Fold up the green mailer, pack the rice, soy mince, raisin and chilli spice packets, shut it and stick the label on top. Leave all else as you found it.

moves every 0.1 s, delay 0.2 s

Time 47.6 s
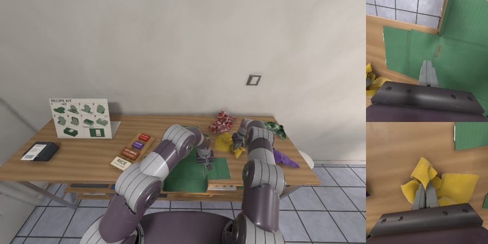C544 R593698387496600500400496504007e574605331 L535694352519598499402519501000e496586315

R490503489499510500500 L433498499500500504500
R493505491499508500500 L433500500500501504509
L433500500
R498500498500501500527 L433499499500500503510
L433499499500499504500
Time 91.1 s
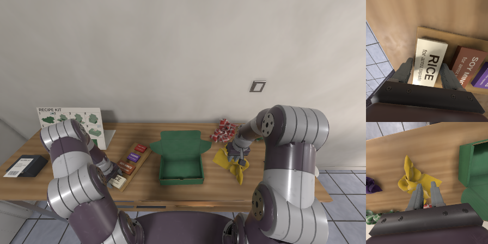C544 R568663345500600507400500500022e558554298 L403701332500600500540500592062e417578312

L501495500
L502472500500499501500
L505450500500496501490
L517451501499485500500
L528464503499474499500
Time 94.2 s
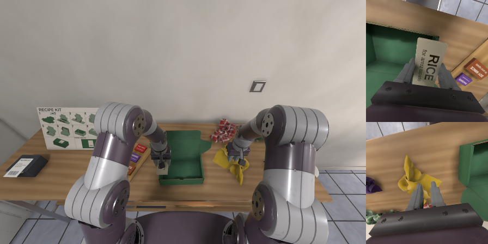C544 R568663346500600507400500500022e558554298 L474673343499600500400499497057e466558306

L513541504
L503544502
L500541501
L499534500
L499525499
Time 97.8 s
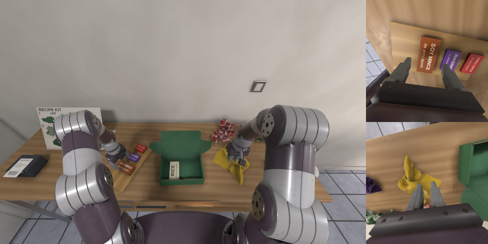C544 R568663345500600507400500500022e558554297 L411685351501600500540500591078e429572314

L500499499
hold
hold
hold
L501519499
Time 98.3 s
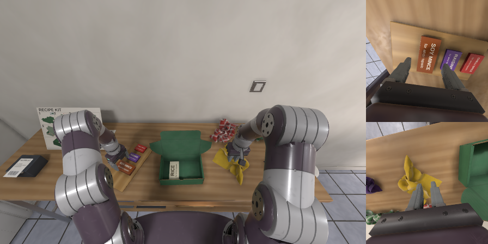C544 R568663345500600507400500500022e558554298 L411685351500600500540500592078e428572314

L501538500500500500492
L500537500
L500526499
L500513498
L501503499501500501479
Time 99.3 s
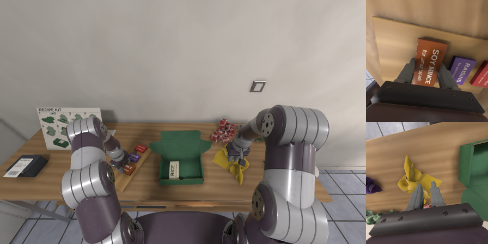C544 R568663345500600507400500500022e558554298 L411701351500600500540500592056e426583320

L504450498500495500500
L515451496500485500500
L525465494499474499500
L530479494499469499500
L531489494499467499500
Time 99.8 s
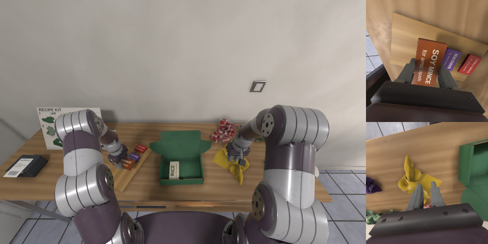C544 R568663345500600507400500500022e558554298 L414685351499600501530499595056e430570314

L531493493500467499500
L531493493500467500500
Re500500499 L531493492499467500500e517490499
L531493492500467499500
L531494493500466499500
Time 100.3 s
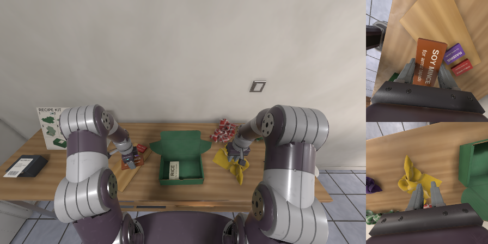C544 R568664345500600507400500500022e558554298 L432678347499600500464499593056e441563310

L531494494500466499500
L531494493500467499500
L531493493500467499500
L530493493499467499500
L530493493499467499500
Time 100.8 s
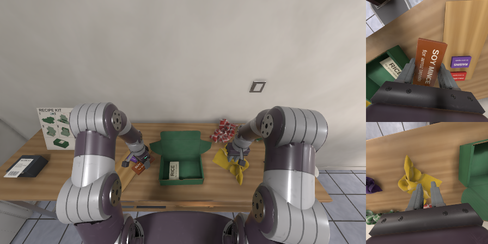C544 R567664345500600507400500500022e558554297 L448675344499600501416499555056e450559308

L531494492500467499500
L529494493500469500500
L518496495500480500500
hold
hold
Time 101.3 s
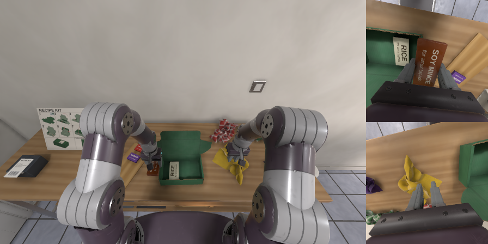C544 R567664345500600507400500500022e558554298 L463673342499600500400499503056e459556305

hold
L500499499
hold
hold
hold
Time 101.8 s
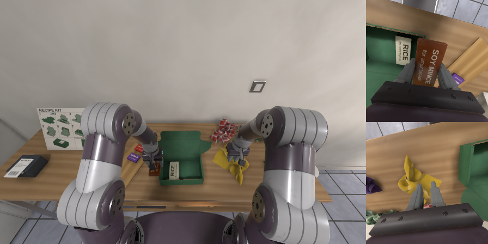C544 R567664345500600507400500500022e558554298 L465672341500600500400500497056e460556304

hold
L526501502
L553502506
L565502507
L566502507
L564504507
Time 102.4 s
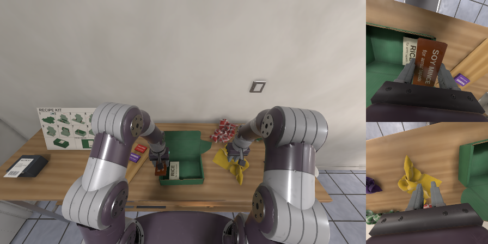C544 R568664346500600507400500500022e558554298 L473673342499600500400499497056e467558306

L559508507
L545523506
L528539504
L513548504
L503549503
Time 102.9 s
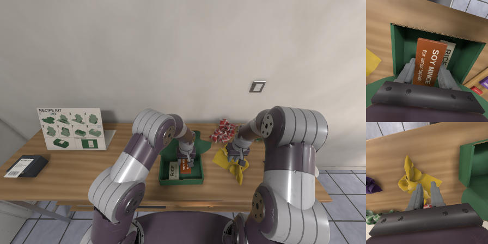C544 R567664346500600507400500500022e557554298 L505677346498600500400498497056e485568309

L499540501
L498529500
L499515499
L499504499501500499512
L499500499
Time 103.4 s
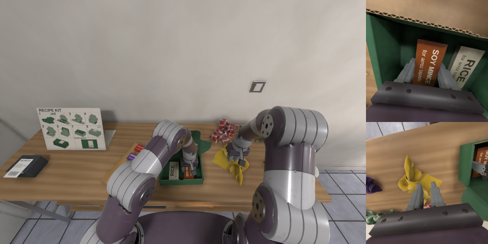C544 R567664345500600507400500500022e557554297 L510702348499600499400499497056e491585318

hold
hold
L499494499
L499471499
L498446499
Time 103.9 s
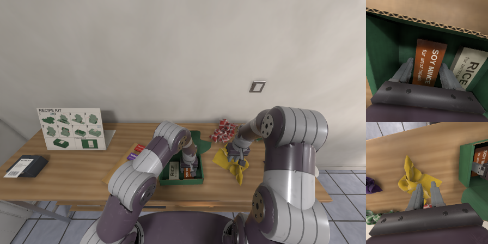C544 R567664345500600507400500500022e557554297 L510703348500600500400500497068e491586318

L492436496500505500500
L482439492499511500500
L466451486499521501500
L452464481499529501500
L446471479499533501500
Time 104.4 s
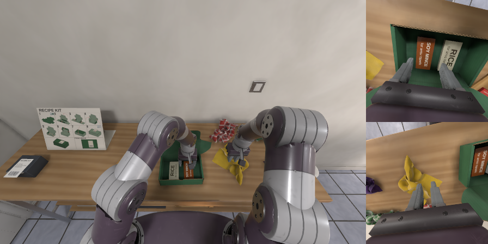C544 R567664345500600507400500500022e557554298 L507678347501600501400501505068e484567309

L444473478499535501500
L444477481500535501500
L444482487500535501500
L444491496499535501500
L445500507499535501500
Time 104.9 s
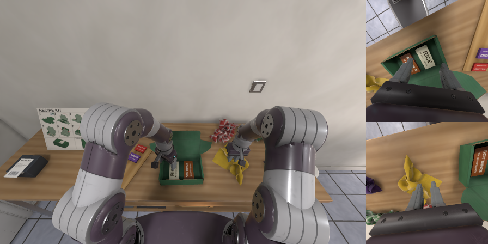C544 R567664346500600507400500500022e558554298 L479662336501600501421500561068e466551295

L446511519500534502500
L448520528500532502500
L451527534500531501500
L453530537501530501500
L453530538502529501500
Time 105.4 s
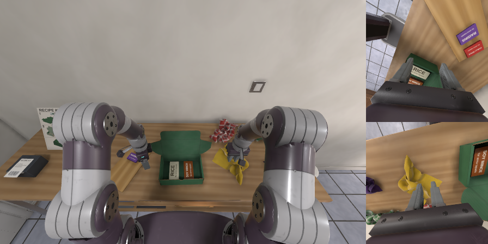C544 R567664346500600507400500500022e558554298 L451664343501600499473501596068e452553300

L453530538502528501503
L454531538501528502500
L457529535501527502500
L473518521502517501500
L490505507
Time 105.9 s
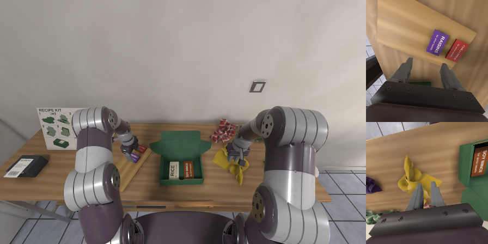C544 R568664345500600507400500500022e558554297 L426681363501600499526501596071e438572319

hold
L501498499
hold
L500500500
hold
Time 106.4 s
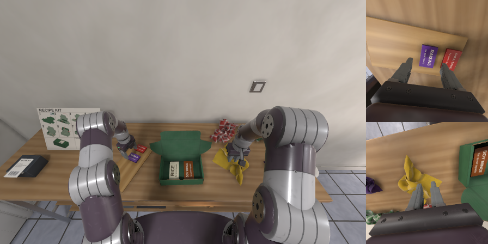C544 R567664345500600507400500500022e558554297 L419686369500600500540500591071e434579323

hold
hold
L502519499500499500500
L502538500500498500492
L501537500500498500500
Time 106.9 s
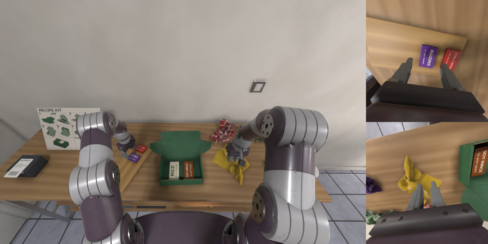C544 R567664345500600507400500500022e558554297 L419687369500600500540500592071e434579323

L501525500
L501513499
L500503498501500500478
L500499498
hold
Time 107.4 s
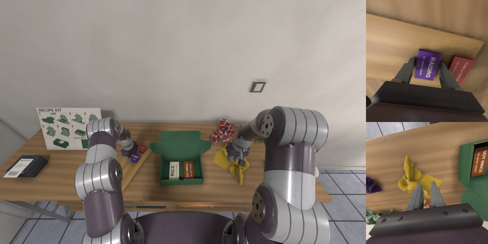C544 R568664345500600507400500500022e558554297 L420701369500600500538500592051e433590327

hold
L501495499
L501472498500499500500
L503448496500496500500
L510441486499487500500
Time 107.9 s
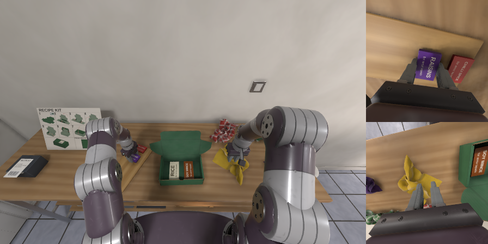C544 R568664345500600507400500500022e558554297 L420699369500600500538500592049e433589327

L518446476499478500500
L523455470499471500500
L526462467499468499500
L527468468499467499500
L527472470499466499500
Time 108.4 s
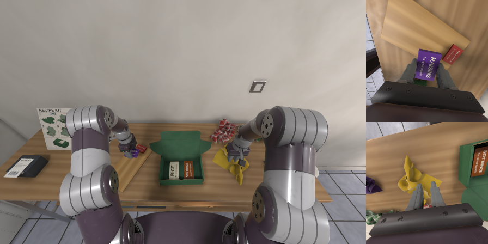C544 R567664345500600507400500500022e558554298 L426674361499600501509499600049e439566314

L526479473498466499500
L526485477499466499500
L527492482499466499500
L527498485499467499500
L526505489499467500500
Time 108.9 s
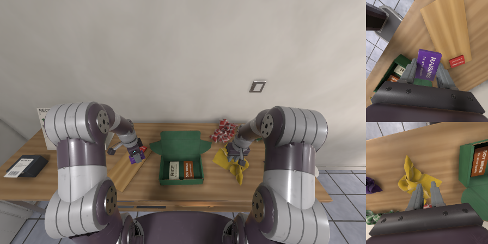C544 R567664346500600507400500500022e558554298 L442661345500600501443499582049e448553299

L526510492500466500500
L527514495500466499500
L527517497500467499500
L526519498500467499500
L524519499501469499500
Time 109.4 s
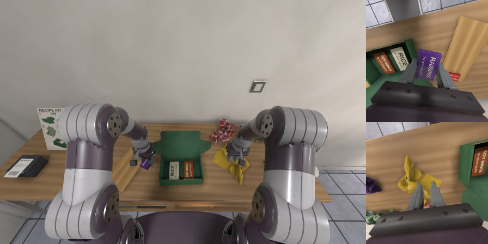C544 R567664346500600507400500500022e558554298 L456666341500600500405500532049e455553299

L515511499501480500500
L506503499
hold
hold
hold
